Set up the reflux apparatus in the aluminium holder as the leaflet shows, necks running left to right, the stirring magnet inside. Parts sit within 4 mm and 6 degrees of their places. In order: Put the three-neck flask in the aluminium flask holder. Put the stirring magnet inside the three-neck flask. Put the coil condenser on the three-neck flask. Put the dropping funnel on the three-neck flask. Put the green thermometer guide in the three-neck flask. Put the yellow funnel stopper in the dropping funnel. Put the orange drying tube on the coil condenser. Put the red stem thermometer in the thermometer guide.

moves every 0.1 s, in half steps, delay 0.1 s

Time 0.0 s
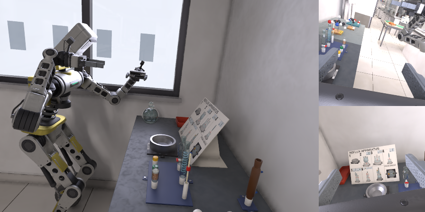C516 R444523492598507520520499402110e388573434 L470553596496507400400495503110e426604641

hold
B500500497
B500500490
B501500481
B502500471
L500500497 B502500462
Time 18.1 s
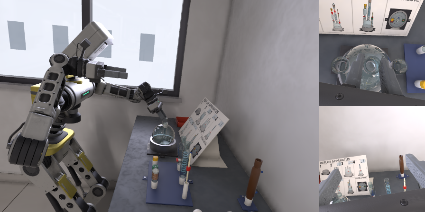C516 R477523439598507519519499402110e420573381 L523597521562578490484500401026e471583590

hold
L500504500500502500500
L500512500
L501514502
L501512502
L500506500
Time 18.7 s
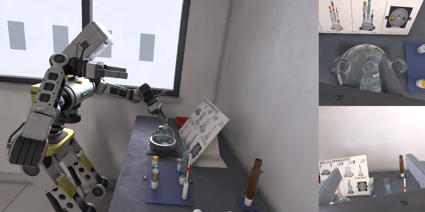C516 R477523439598507519519499402110e420573381 L523600521562578489483500401026e470584591

hold
hold
L500498500
hold
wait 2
L500500500500500500510
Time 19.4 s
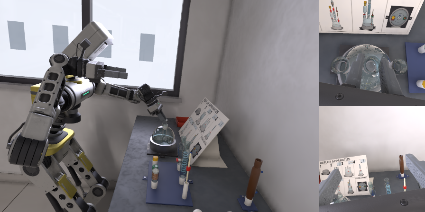C516 R477523439598507519519499402110e420573381 L523600521562578490483500401026e470584591

hold
hold
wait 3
L487488502
L475472503
L468460504
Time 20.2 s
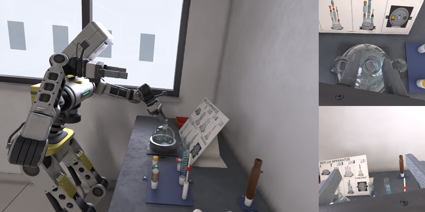C516 R477523439598507519519499402110e420573381 L522598521562578490483500401036e470583591

L469458508
L481464524
L498472544500500497500
L517478567
L532480586499500496500
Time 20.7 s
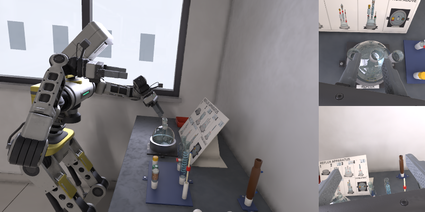C516 R477523439598507519519499402110e420573381 L517588528563577489483500401036e468579599

L537482597499500496500
L539484600499500496500
L544484599498500494500
L546486598498500494500
L543486598501500494500
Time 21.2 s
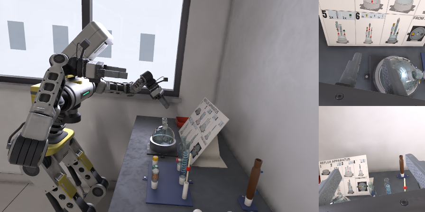C516 R477523439598507519519499402110e420573381 L528584554566574488483500401036e456577615

L543484598501500494540
L546484598500500493540
L546484598498500494540
L543486598498500494535
L543484598500500493500
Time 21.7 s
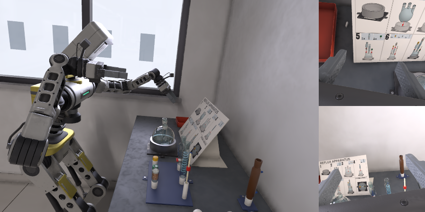C516 R477523439598507519519499402110e420573381 L540580581570571488483500401100e448575622

L544486597500500493500
L546484598500500493500
L544486597
L543486595499500496500
L540486587499500496500
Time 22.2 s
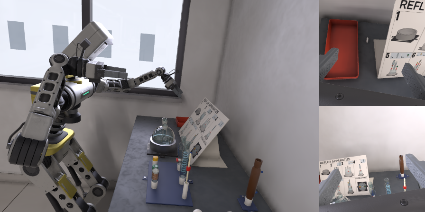C516 R477523439598507519519499402110e420573381 L552576607573567487482500402110e449572622

L534488577501498494500
L523492555
L515496534
L508496517
hold
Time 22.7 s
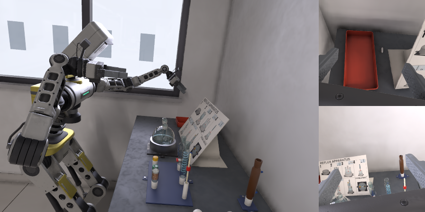C516 R477523439598507519519499402110e420573381 L559574623575565487483500402110e454569619

L500500500500500500500
hold
hold
B501500500
B509500500
B523500500
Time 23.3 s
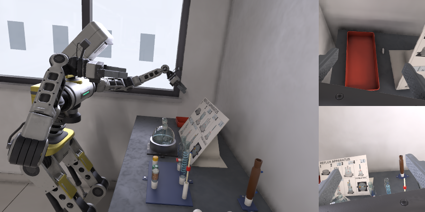C516 R478523439598507519519499402110e421573381 L560573623575564487483500402110e455569619

B539500500
B550500500
B555500500
B554500500
B546500500
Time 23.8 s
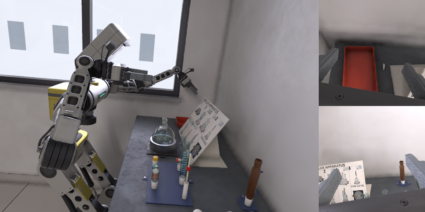C516 R504523438598507519519499402110e447573380 L586574622575565487483500402110e480569617

B533500501
B517500501
hold
hold
hold
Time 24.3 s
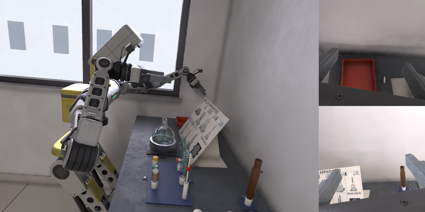C516 R513523437598507519519499402110e456573379 L595573621575565487483500401110e489569617

hold
hold
hold
L493518490498502504460
L483540478497504510460
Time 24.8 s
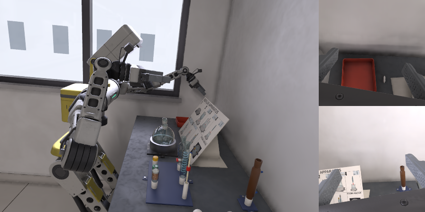C516 R513523437598507519519499402110e456573379 L594575621574565486482499402110e489570617

L472562466496504515460
L464580455495506521500
L460590450495510524500
L461594447493512525460
L470594450495510524460
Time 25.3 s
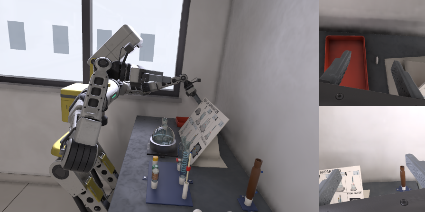C516 R513523437598507519519499402110e456573379 L585596609560577479477492403055e484577620

L483590453495508521467
L501574464496506515500
L516558478499504508500
L521542485
L517530490
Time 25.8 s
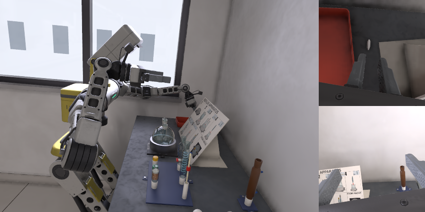C516 R513523437598507519519499402110e456573379 L586614600550583475473487405022e487582615

L509514496
L503504500
hold
hold
L508514497
L515528494501500502500
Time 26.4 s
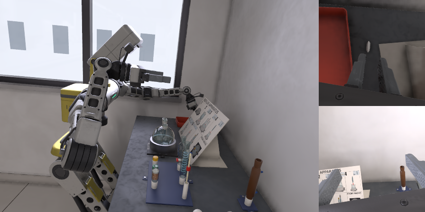C516 R513523437598507519519499402110e456573379 L587617600550583475473487405022e489583614

L520538490
L522538489500500500500
L523540488
L524540489
L522536489
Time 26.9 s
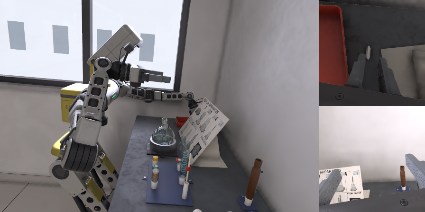C516 R513523437598507519519499402110e456573379 L593628597549583475473487405022e494586607

L518530491
L515524494502498499500
L513520498506498498500
L510518500510496497500
L510516500510494497500
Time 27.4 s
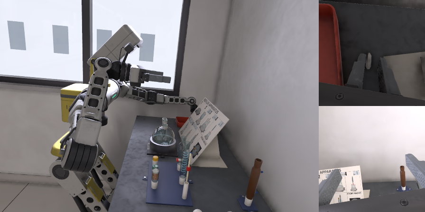C516 R513523437598507519519499402110e456573379 L597634595551584479474491404022e498587602

L508516501510494497500
L508512501509494498500
L504508499506498498500
hold
L500500500500500500500
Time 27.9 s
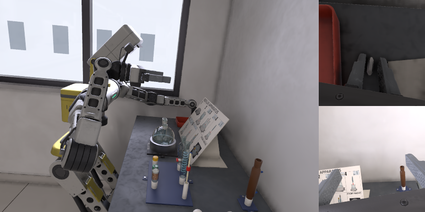C516 R513523437598507519519499402110e456573379 L599637595553584486477498403022e498588601

hold
L500500500500500500478
hold
hold
hold
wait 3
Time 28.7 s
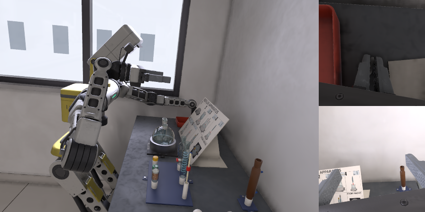C516 R513523437598507519519499402110e456573379 L599637595553584486478498403008e498588601

hold
L498502501
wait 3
L494494502494502502500
L488484501488506504500
L487476500485506504500
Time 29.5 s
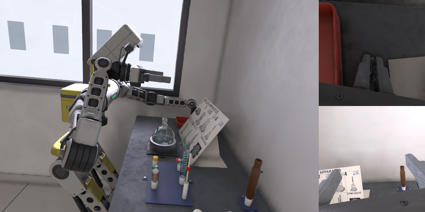C516 R513523437598507519519499402110e456573379 L597636596551584481476493403008e497587602

L487474500488506504500
L484466505491504502500
L476458511
L469452515
L469446515
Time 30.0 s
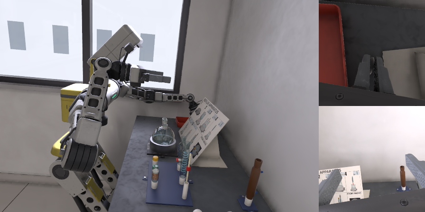C516 R513523437598507519519499402110e456573379 L592626598550583475473487404008e493585609

L468444517
L466446515
L472456513
L482468509
L491484504
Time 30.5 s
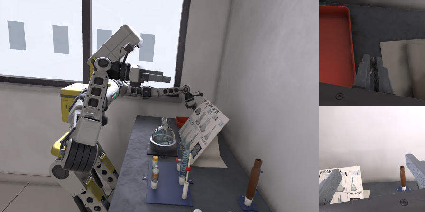C516 R513523437598507519519499402110e456573379 L584613601549583475473487405008e486581617

hold
hold
B498500500
B490500500
B476500500
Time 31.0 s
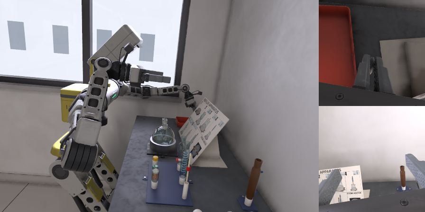C516 R512523437598508519519499402110e454573379 L583613602549583474473486405008e485581617

B461500500
B450500500
B446500500
B450500500
B459500500
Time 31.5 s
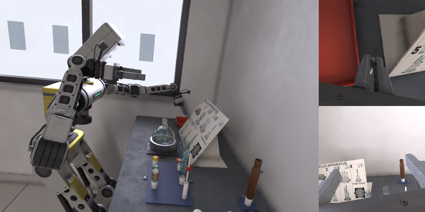C516 R486523439598507519519499402110e430573381 L557612603550583475473487405008e460581618

B473500500
hold
hold
hold
hold
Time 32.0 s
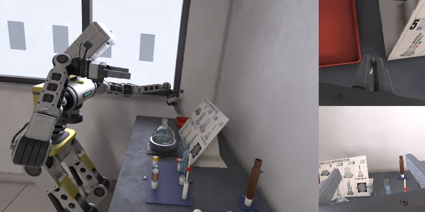C516 R480523439598508519519499402110e423573381 L551613603549583475473486405008e453581619

hold
hold
R503504500 L500498500
R513518500498498504500 L500480500
R528536501497498510500 L500458500499500498500
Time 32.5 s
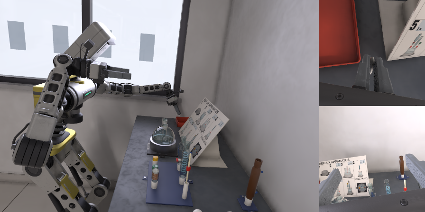C516 R481525439598509520520498402110e423575381 L551611603549583474473486405008e453581619

R548558501498496517500 L500434493497504490500
R561576505495494521500 L498422484497510480500
R567586503495492524500 L496426471495514474500
R567590503493492528500 L491442454492516469500
R568592504493490530500 L488462440491516467500
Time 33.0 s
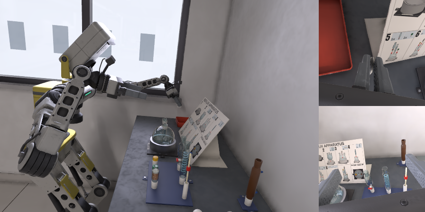C516 R497545440593529525526499403110e425583384 L550593597561571467463489408008e448578623

R568590504491490529460 L484474428489516468500
R567590503490492530460 L479482418487518470500
R567590503490492530460 L475486416487518470500
R567590503490490530466 L472488416485518469500
R567590503490490530500 L470488413483518470500
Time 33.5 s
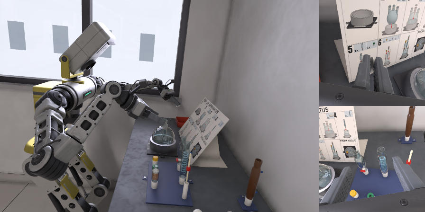C516 R515569441578555529535500406046e433587389 L544588576572547449446492416008e439583627

R566588501490492527500 L470488413484518472500
R566586501489492526500 L469488411484518472500
R560578500489492523500 L465488409481518472500
R553566501492494519500 L464490407481518472500
R540548500494498512500 L461488404480518473500
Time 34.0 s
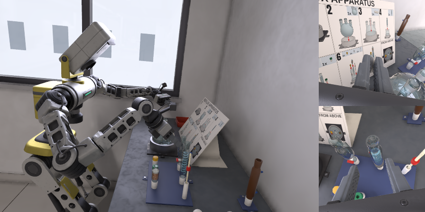C516 R532592441561574529542500409046e444590397 L535585552571518432432496427008e435591625

R526530501496498505500 L460488403479518475500
R512514499498500501500 L459492401481518477500
L457494402481518477500
L462496416481516482500
R500498500500500500500 L471502434486512488500
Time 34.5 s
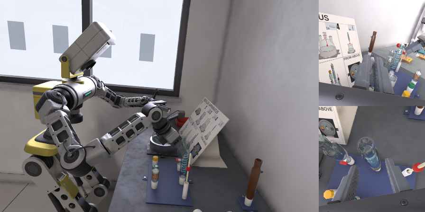C516 R535596441559576528543500410046e447591399 L524583527560490421420499439008e437607615

L483516460491508492500
L491528482
L497532492498502497500
L499530498499500498500
L500520500
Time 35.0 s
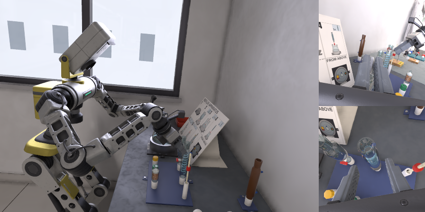C516 R535596441559576528543500410046e447590399 L521589521557484419418500442008e433618605

hold
L500502500
hold
R501502502
R511516504
R522532509
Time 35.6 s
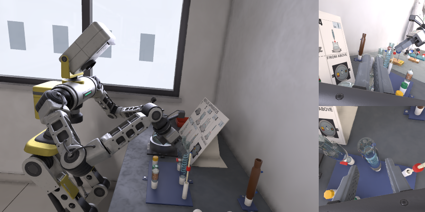C516 R536597441559576528543500410046e447591400 L521590521557484419418500442008e433619604

R528538514
R526538515
R524532512
R519526508
R511514504
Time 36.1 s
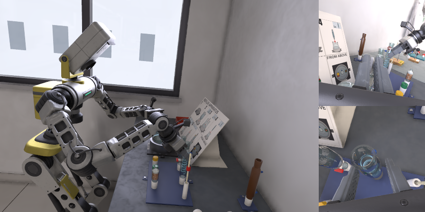C516 R543606445558576528543500410046e450594404 L521590521557484419418500442008e433619604

hold
hold
R500500500500500500460 L500500500500500500510
R500500500500500500460
R500500500500500500460
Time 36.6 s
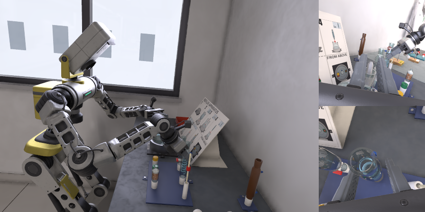C516 R543607445559576528543500410046e450594404 L521590521557484419418500442018e433619604

hold
hold
R500500500500500500469
hold
hold
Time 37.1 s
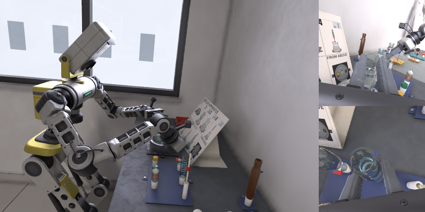C516 R543607445559576528543500410031e450594404 L521590521557484419418500442018e433619604

hold
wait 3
L502498499
hold
L503500500
hold
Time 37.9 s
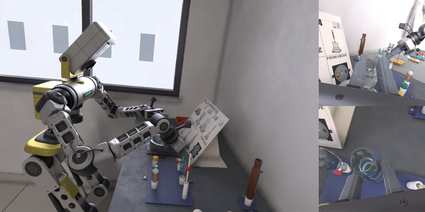C516 R543607445559576528543500410031e450594404 L522590521557484419418500442018e433619604

hold
R500480500 L501482502
R500458500e512488506 L500464507501500502500
R498438501 L503454530506498505500
R496432505 L505452556514496509500
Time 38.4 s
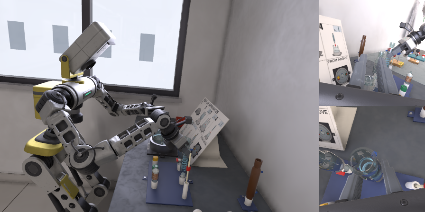C516 R543599445558576528543500410031e452591405 L522584523558487419419500442018e436612611

R485422521 L504450572521494515500
R470418540 L498450574527492520500
R461422554 L492446566527490523500e490398557
R456430565 L488444554528490524500e497424532
R456436572 L484440542528490524500
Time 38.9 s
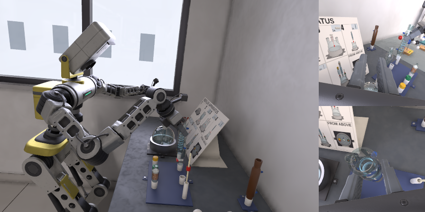C516 R535579456559576527543500409031e458583408 L521570541563516424423500436018e435585628

R457440577 L481436534528490524500
R465446583 L479434528527490527500
R474452589 L477430527526490528500
R480460594e537454553 L477424527525490527500
R486466598e532454553 L477420529526490525500
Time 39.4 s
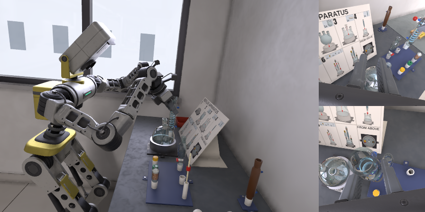C516 R527565479558576527543500410031e468574420 L516551550562548438430499429018e446571626

R491472602 L478420534525490524500
R492480603 L481428534520492520500
R490484604 L486448528514496515500
R490488604 L493466520507498510500
R493492598 L496484511504498505500
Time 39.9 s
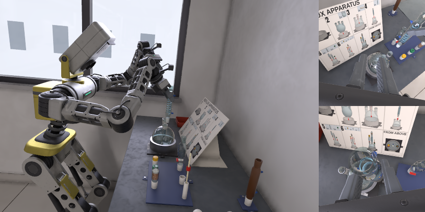C516 R524560507558577527543500410031e475564439 L511535557556567451434500425018e456557619

R492496586
R492502563
R494508542
R498516521
R499520508
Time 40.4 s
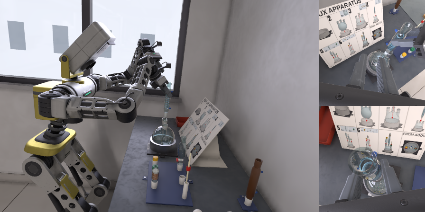C516 R523561522559576527543500410031e476562451 L511534558556567451435500424018e456556619

R498516501
hold
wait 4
R502498499
hold
hold
